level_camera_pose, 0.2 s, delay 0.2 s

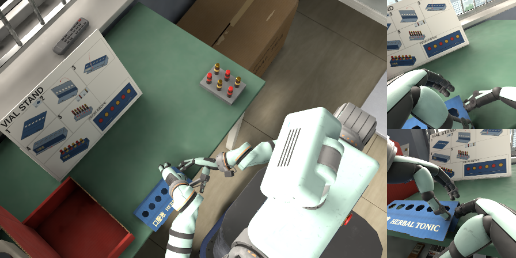R 2 1352 362, -53 56 -64, -78 -2 63, 81, tips 13 -11 103, 19 88 105, 7 91 105. L -42 1327 385, 20 90 38, 83 5 -56, 53, tips 14 -8 105, 18 -74 105, 4 -74 105. Base. Camera 1367, 1 93 37, 100 -1 0
R500838341447556436422498563081t500500500i500500500m500500500 L489832346520590538583505444053t500500500i500500500m500500500 B500500500

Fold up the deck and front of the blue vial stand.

R500839340449557436422501563081i506499500m481491501 L488825347528591532579497438078t492515498i500490500m500490500
